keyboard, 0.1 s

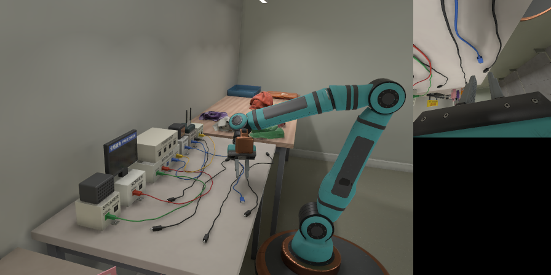R 159 516 1121, 1 71 -71, 100 0 2, 26. Camera 602, 1 31 95, 100 -4 0

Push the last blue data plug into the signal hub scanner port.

> f3 s3
